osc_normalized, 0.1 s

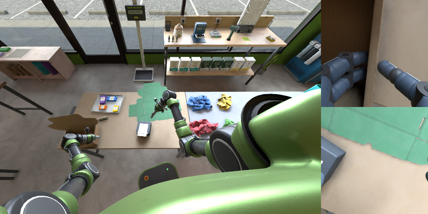R 549 -170 980, 17 2 -99, 25 -97 2, 126, tips 0 -75 146, 12 74 147, -12 74 147. L 563 409 862, 35 4 -94, -12 -99 -9, 11, tips 0 13 145, 12 -16 146, -12 -15 147. Base. Head -20 57. Camera 103 -23 1801, 51 -18 -84, -34 -94 0

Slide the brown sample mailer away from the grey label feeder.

[0.007, 0.005, 0.001, 0.000, -0.001, 0.020, -1.00, 0.000, 0.000, 0.000, 0.000, 0.000, 0.000, 0.000, 0.000, 0.000, -0.008, -0.006, 0.073, 0.000, 0.000, 0.000, 0.44, 0.000, 0.048, 0.000, 0.000, -0.051, -0.001, 0.000, -0.050, 0.000, 0.000, 0.000, 0.000, 0.000, 0.000]
